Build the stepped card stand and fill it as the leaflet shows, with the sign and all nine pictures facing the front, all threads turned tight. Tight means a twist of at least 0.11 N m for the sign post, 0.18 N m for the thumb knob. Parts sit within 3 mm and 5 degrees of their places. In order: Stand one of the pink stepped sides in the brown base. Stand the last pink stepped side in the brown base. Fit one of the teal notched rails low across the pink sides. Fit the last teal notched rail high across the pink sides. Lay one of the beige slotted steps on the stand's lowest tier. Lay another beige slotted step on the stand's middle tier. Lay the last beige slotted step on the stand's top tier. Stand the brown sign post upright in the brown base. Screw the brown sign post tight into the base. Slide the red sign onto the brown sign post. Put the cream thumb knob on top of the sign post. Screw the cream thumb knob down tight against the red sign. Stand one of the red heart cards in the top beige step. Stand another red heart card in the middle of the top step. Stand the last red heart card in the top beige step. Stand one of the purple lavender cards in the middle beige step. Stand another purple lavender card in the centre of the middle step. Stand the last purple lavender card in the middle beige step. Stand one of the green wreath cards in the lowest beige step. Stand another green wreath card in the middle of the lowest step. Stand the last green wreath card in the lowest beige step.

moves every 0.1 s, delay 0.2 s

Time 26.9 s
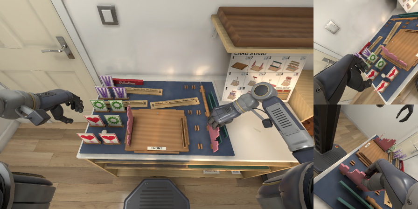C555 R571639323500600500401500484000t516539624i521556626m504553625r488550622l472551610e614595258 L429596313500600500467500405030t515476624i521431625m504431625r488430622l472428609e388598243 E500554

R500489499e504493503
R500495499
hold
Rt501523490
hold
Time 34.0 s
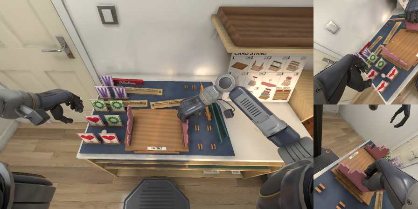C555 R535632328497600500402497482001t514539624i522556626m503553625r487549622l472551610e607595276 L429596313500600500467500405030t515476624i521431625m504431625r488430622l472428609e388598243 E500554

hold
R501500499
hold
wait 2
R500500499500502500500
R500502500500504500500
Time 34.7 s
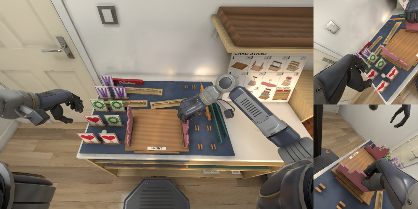C555 R535632328497600500402497482001t515539624i523555626m503553625r488550621l472551610e607595276 L429596313500600500467500405030t515476624i521431625m504431625r488430622l472428609e388598243 E500554

R500505500i497485494m501497498
R500506499
R501504499
hold
hold
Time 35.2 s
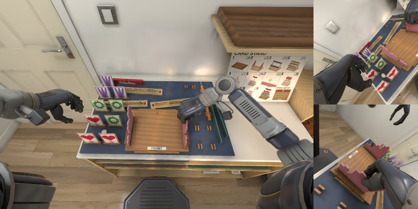C555 R535634328497600500401497485001t515539624i522555626m504553625r488549621l472551610e607596275 L429596313500600500467500405030t515476624i521431625m504431625r488430622l472428609e388598243 E500554

hold
R500500499
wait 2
R499500500499500499500
R499500501
R500501499501500499500
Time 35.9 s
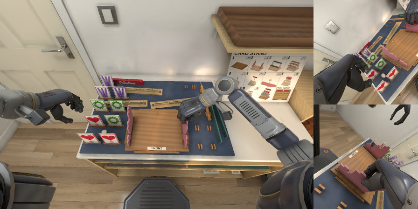C555 R535635328497600500401497485001t515538624i521555626m504553625r488550621l472551610e607597275 L429596313500600500467500405030t515476624i521431625m504431625r488430622l472428609e388598243 E500554

R500503497504501500500
R500504496
R500505497501500500500
hold
R500501499
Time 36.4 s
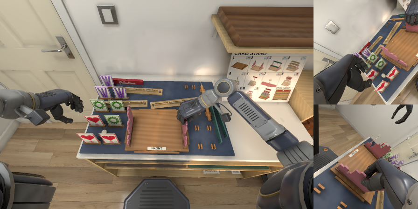C555 R535636328498600502401498486001t515538624i521555626m504553625r488550621l472551610e607597274 L429596313500600500467500405030t515476624i521431625m504431625r488430622l472428609e388598243 E500554

Rt502523491i498485493m500498499
hold
Rt501517493i500488495r500496498
Rt500506498i501496499m500499500r500499499
Rt500499500i501501500m500501500r500501500l500501500
Rt500498500i500502500m500502500r500502500l500503500
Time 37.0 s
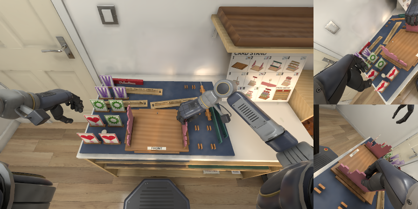C555 R535637328498600502401499485001t515538624i521555626m504553625r487550621l472551610e607598274 L429596313500600500467500405030t515476624i521431625m504431625r488430622l472428609e388598243 E500554

Rt500497500i500503500m500504500r500503500l500504500
Rt500497500i500504500m500505500r500505500l500505500
Rt500494500i500507500m500507500r500511500l500510500
Rt500496500i500505500r500509500l500507500
Rr500507500l500506500
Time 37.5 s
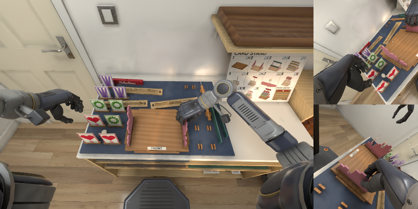C555 R535637328498600502401499485010t515534625i521560626m504558625r488555621l472556610e607598274 L429596313500600500467500405030t515476624i521431625m504431625r488430622l472428609e388598243 E500554

Rl500505500
Rm500501500
hold
hold
hold
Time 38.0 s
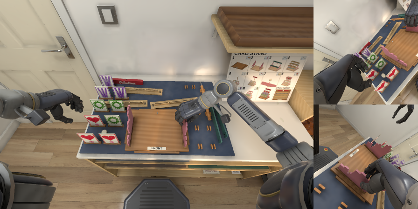C555 R535637328498600502401499485018t515530625i521564626m504563625r488564621l472566610e607598274 L429596313500600500467500405030t515476624i521431625m504431625r488430622l472428609e388598243 E500554

hold
R500495499
R500489499
R500480499e505489507
R500473499t500498500i500502500m500502500r500502500l501502500
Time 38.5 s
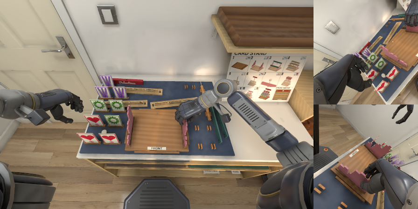C555 R535636328498600502401499485018t515530625i521564626m504563625r488564621l472566610e607598274 L429596313500600500467500405030t515476624i521431625m504431625r488430622l472428609e388598243 E500554

R501468499
R504466500
R517469504500499500500
R531477509e510483501
R541493512499499500500e510488495
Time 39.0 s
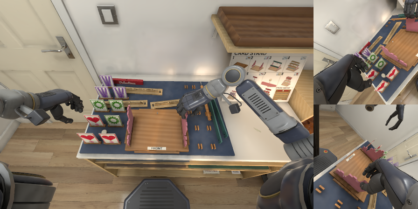C555 R536620328498600502401499485022t515528625i521566626m504565625r487566621l473568610e609591278 L429596313500600500467500405030t515476624i521431625m504431625r488430622l472428609e388598243 E500554

R545507513499498499500e507495492
R546515512e505497493
R546518511499498499500
R544521510499498499500
R542523512500498499500
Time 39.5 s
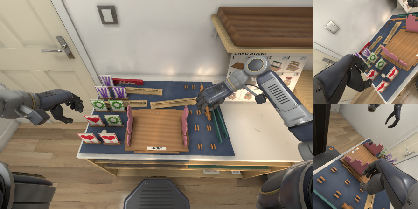C555 R560621335499600501402499482022t514528625i521566626m504565625r487566621l473568610e614586275 L429596313500600500467500405030t515476624i521431625m504431625r488430622l472428609e388598243 E500554

R538525517500498499500
R534526523e495493518
R530527528500499499500e491491525
R526527529e485492530
R519527523e483496528
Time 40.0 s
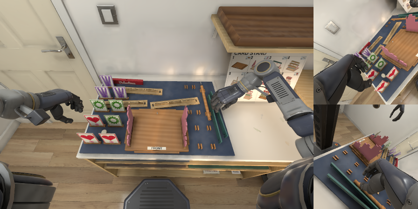C555 R581634345499600500402499479022t514528625i521566626m504565625r487566621l473568610e613585278 L429595313500600500467500405030t515476624i521431625m504431625r488430622l472428609e388598243 E500554

R513526515e485498522
R507520507e489501514
R502512502
R500506499
hold
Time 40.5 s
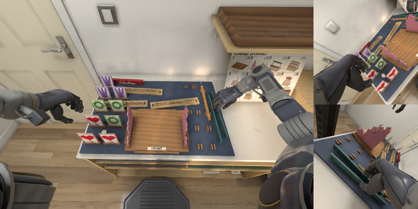C555 R589648354500600500402499479022t514528625i521566626m504565625r487566621l473568610e605583290 L429596313500600500467500405030t515476624i521431625m504431625r488430622l472428609e388598242 E500554

hold
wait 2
R499502499
R499507498
R499513498
R499516498t501505500i500494500m500496500r500497500l500496500
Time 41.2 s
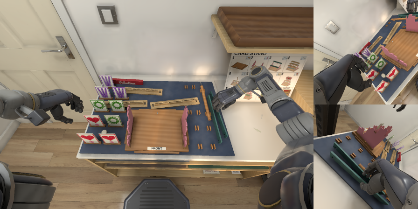C555 R589650354500600500402500479022t514528625i521566626m504565625r487566621l473568610e605584290 L429596313500600500467500405030t515476624i521431625m504431625r488430622l472428609e388598243 E500554

R499513499t501506500r500496500l500495500
R499509499t500506500i500493500m500495501r500496500l500494500
R500504499t500505499i500493499m500495500r500496500l500494500
Rt500505500i500493500m500495500r500496500l500494500
Rt500504500i500494500m500494500r500496500l500494500
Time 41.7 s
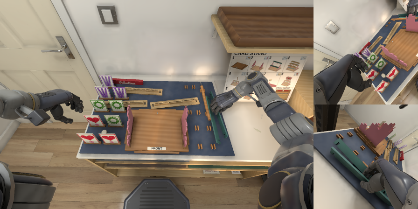C555 R589657354500600500402500479011t515534625i521559626m504561625r487562621l473563610e602587291 L429596313500600500467500405030t515476624i521431625m504431625r488430622l472428609e388598242 E500554

Rt500499500i500500499m500495500r500496500l500494500
Rm500494500r500496500
Rt501511497i499492498m500499499r500491500l500494499
Rt502521493i499486497m500498498r500492500
Rt503527489i499483494m501496496
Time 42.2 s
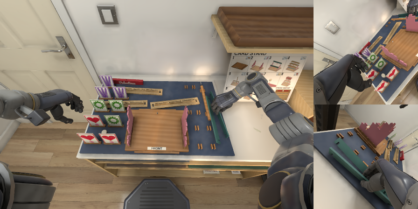C555 R589657354500600500402500479004t515535625i521556625m504553626r487556621l472554610e602587292 L429596313500600500467500405030t515476624i521431625m504431625r488430622l472428609e388598243 E500554

Rt502524490r501496498
Rt502525489i498482492m500494497r501495498
R500496499m500495498
R500492499t500526489r501496498
R500486499
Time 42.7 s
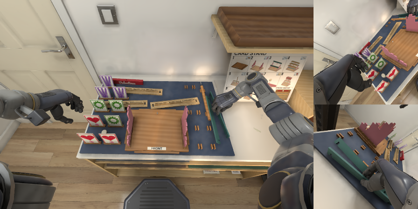C555 R589657354500600500402500479000t517537625i526553626m504552624r487550622l472549609e602587291 L429596313500600500467500405030t515476624i521431625m504431625r488430622l472428609e388598243 E500554

R499482498
R499484498m500497499
R500489499
Ri491484493r501494497
hold
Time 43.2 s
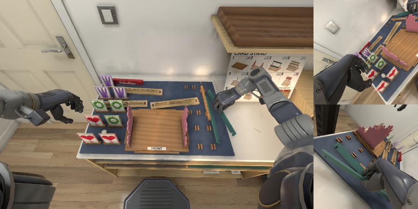C555 R589650354500600500402500479001t517536625i528551626m504552624r487551622l472549609e605585290 L429596313500600500467500405030t515476624i521431625m504431625r488430622l472428609e388598243 E500554

Ri491483492
hold
hold
hold
hold
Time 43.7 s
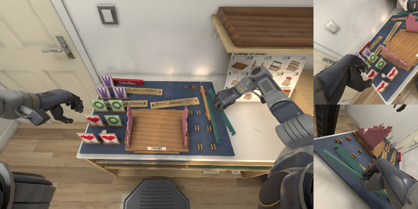C555 R589649354500600500402500479001t516536625i524552626m504552625r487550622l472549609e605585290 L429596313500600500467500405030t515476624i521431625m504431625r488430622l472428609e388598242 E500554

R498497497500502500500
R496493495500505500500
R495489491500509500500e513503481
R492485486500512500500e516505474
R488480481500515500500t503527489m500498499e516508467
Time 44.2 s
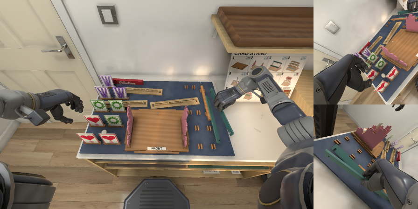C555 R588648353500600500402500482001t515536625i523552626m504552625r487550622l472549609e606586287 L429596313500600500467500405030t515476624i521431625m504431625r488430622l472428609e388598242 E500554

R485476479500518500500
R481475477500519500500
R476476475500519501500
R470479472500519501500
R465482470499518500500e500511467
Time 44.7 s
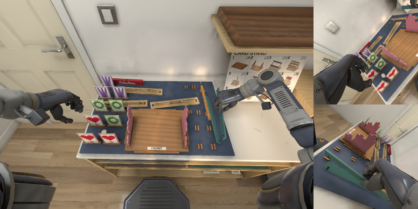C555 R581637344501600500401501512001t515536625i523552626m504552625r487550622l472549609e614590269 L429595313500600500467500405030t515476624i521431625m504431625r488430622l472428609e388598243 E500554

R462484469499518500500e498510470
R459486469500519500500e495512473
R457487469500519501500e493513478
R456487469499518501500
R456489470499518500500
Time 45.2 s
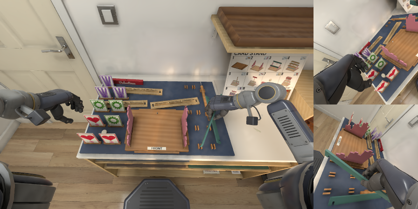C555 R562628328501600500412501547001t515536625i523552626m504552625r487550622l472549609e614597251 L429596313500600500467500405030t515476624i521431625m504431625r488430622l472428609e388598243 E500554

R455491472500519500500
R455494475500519501500i496481491m500499500
R455496478499519501500
R455498482499519500500
R456501487500519500500t504527489i498482492
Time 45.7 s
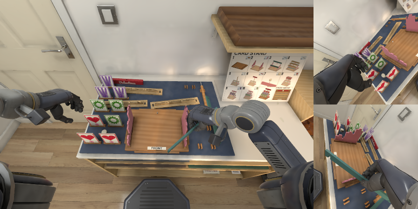C555 R537622313500600499433501574001t515536625i523552626m504552625r487550622l472549609e607605249 L429595313500600500467500405030t515476624i521431625m504431625r488430622l472428609e388598243 E500554

R457505492500518500500
R458507495500518500500e441526523
R460511500500518500500i502483493e442523513
R463516504500518500500
R473519511501515500500t502526489i499480491r501497499e468508506
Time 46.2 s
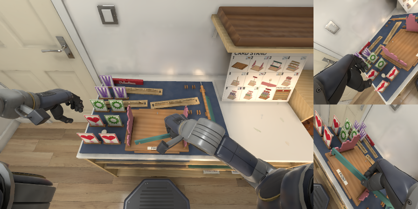C555 R513624307500600498463502593000t515538625i517553626m504552625r488548621l472549609e584618266 L429596313500600500467500405030t515476624i521431625m504431625r488430622l472428609e388598243 E500554

R485520517501512500500t499526489i493479490r501495498e483504500
R495516517501507501500e495501499
R500511512i498480491
R502506506
R501501501500500500500
